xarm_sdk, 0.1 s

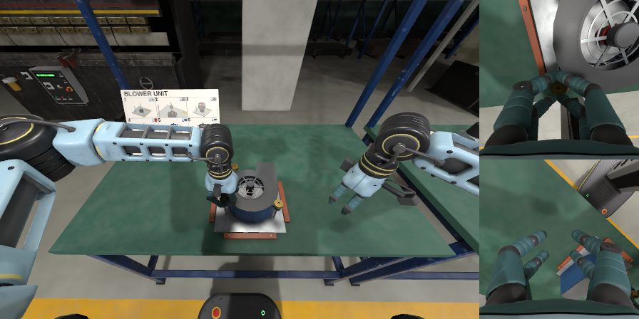R 359 -290 154, 0 0 -100, -60 80 0, 35, tips 18 -26 131, 19 26 131, -19 25 131, -19 -25 131. L 389 46 110, 0 0 -100, -16 -99 0, 0, tips 19 1 129, 19 -7 132, -19 -7 132, -19 2 128. Base. Head 0 46. Camera 134 -2 549, 70 0 -72, 0 -100 0
right.set_servo_cartesian([359.4, -289.8, 153.6, 180.0, -0.3, -143.2])
right.set_gripper_position(268)
right.move_thumb(18.4, -25.5, 131.3)
right.move_index(18.6, 25.9, 131.3)
right.move_middle(-18.6, 25.3, 131.2)
right.move_ring(-18.6, -25.2, 131.0)
left.set_servo_cartesian([388.9, 46.4, 110.1, -179.8, 0.1, -9.2])
left.set_gripper_position(0)
left.move_thumb(19.4, 1.4, 128.7)
left.move_index(18.6, -6.8, 131.6)
left.move_middle(-18.6, -6.6, 131.8)
left.move_ring(-18.6, 1.6, 128.5)
base.move(0.0, 0.0, 0.0)
head.move(0.0, 45.8)

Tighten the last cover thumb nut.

right.set_servo_cartesian([359.6, -289.5, 153.6, 180.0, -0.4, -143.2])
right.set_gripper_position(266)
right.move_thumb(18.4, -26.4, 131.2)
right.move_index(18.6, 26.1, 131.4)
right.move_middle(-18.6, 25.0, 131.0)
right.move_ring(-18.6, -24.9, 130.7)
left.set_servo_cartesian([389.1, 47.4, 109.7, -179.8, 0.2, -49.3])
left.move_thumb(18.9, -25.5, 108.6)
left.move_index(18.6, 37.1, 91.3)
left.move_middle(-18.6, 36.2, 91.4)
left.move_ring(-18.6, -35.5, 93.1)
base.move(0.0, -0.1, 0.0)
